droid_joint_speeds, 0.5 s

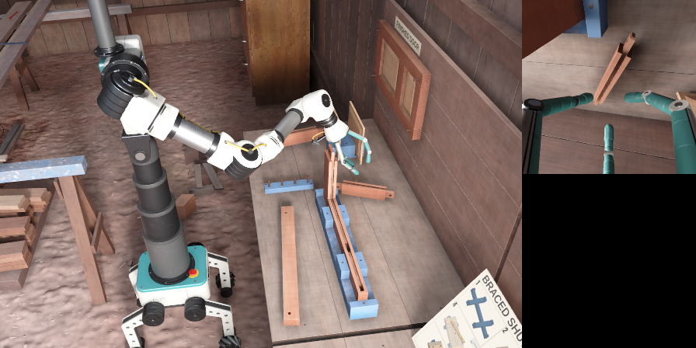R joints 53 12 -66 75 21 -83 -6, 758 -65 888, 50 -16 -85, 45 89 10, 57, tips 0 -35 199, 30 17 199, -30 18 200. Torso joints 442. Base. Camera 318 -1431 1972, 5 78 -62, 99 -10 -5

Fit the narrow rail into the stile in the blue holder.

[0.01, -0.07, -0.13, -0.22, -0.02, 0.13, -0.03, 0.67, 0.000, 0.000, 0.000, 0.000, 0.000, 0.000, 0.000, 0.000, 0.000, 0.001, 0.000, 0.000, 0.000]
